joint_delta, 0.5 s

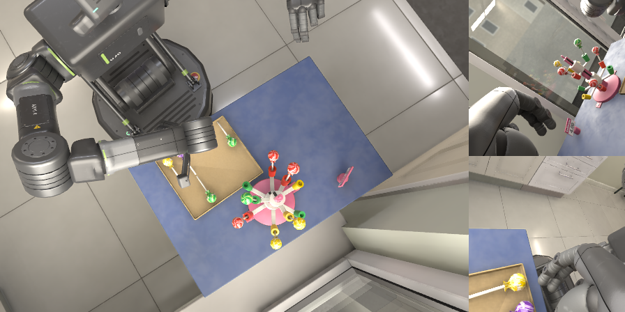R joints 141 14 -120 97 -39 98 28, 416 -89 875, 6 7 -100, -80 -60 -9, 33, tips 15 23 124, 24 71 125, 6 71 125, -10 40 66, -22 39 59. L joints 152 88 -93 121 108 -63 -8, 445 308 1061, 48 -9 -87, -62 66 -41, 33, tips 15 -23 124, 24 -71 126, 6 -71 125, -10 -40 66, -21 -39 60. Torso joints 128. Camera 667 -87 1899, -13 10 -99, 67 74 -1

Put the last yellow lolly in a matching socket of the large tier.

R503486507515465524435501t500500500i500500500m500500500r500500500l500500500 L499500499500500501500501t500500500i500500500m500500500r500499499l500500500
